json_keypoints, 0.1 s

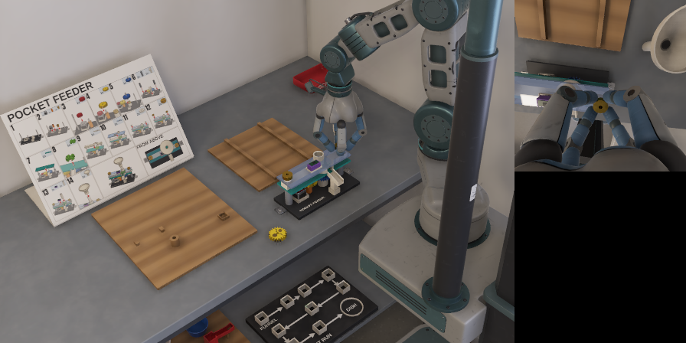R 437 -26 103, 0 0 -100, -62 -79 0, 21, tips 0 -19 157, 20 0 157, 0 20 157, -20 0 157. Base. Camera -590 934 1148, 65 -44 -62, -61 -79 -8
{"arm": {"points": [436.8, -26.6, 222.7, 449.3, -10.3, 102.8, 424.1, -42.4, 102.7], "thumb": [0.0, -19.5, 157.1], "index": [20.2, 0.0, 157.5], "middle": [0.0, 20.4, 156.7], "ring": [-19.5, 0.0, 157.2]}, "base": [0.0, 0.0, 0.000]}

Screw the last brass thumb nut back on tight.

{"arm": {"points": [436.6, -26.6, 222.6, 455.1, -15.5, 102.7, 418.3, -37.2, 102.6], "thumb": [0.0, -21.5, 157.1], "index": [22.2, 0.0, 157.4], "middle": [0.0, 22.5, 156.8], "ring": [-21.6, 0.0, 157.2]}}
